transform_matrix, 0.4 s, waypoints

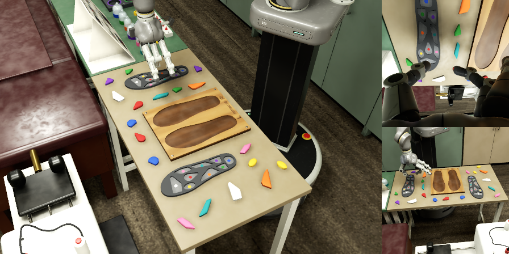R 392 -363 132, 3 6 -100, 54 84 6, 52, tips 0 -47 174, 30 124 157, 0 28 160, -30 124 157. Base. Camera 1303 375 986, -59 -37 -72, -52 85 -1
matrix: -0.843 0.536 0.030 0.392 0.537 0.841 0.057 -0.363 0.006 0.064 -0.998 0.132; gripper: 0.052; thumb: 0.000 -0.047 0.174; index: 0.030 0.124 0.157; middle: 0.000 0.028 0.160; ring: -0.030 0.124 0.157
base: 0.000 0.000 0.000

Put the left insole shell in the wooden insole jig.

matrix: -0.731 0.680 0.056 0.353 0.682 0.728 0.064 -0.397 0.003 0.084 -0.996 0.092; gripper: 0.034; thumb: 0.000 -0.030 0.158; index: 0.030 0.125 0.156; middle: 0.000 0.027 0.160; ring: -0.030 0.125 0.156
